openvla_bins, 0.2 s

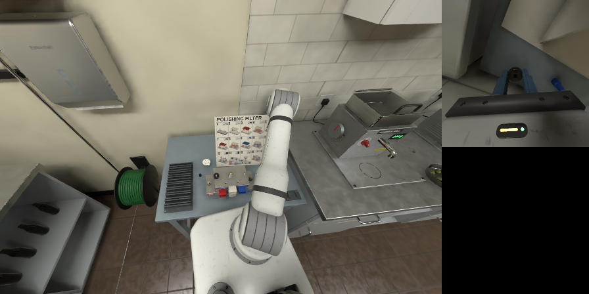R 312 -121 1040, 0 64 77, -80 47 -38, 27. Base. Camera 1620, 0 -64 -77

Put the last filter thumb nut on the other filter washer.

136 111 98 128 92 86 2 128 128 128
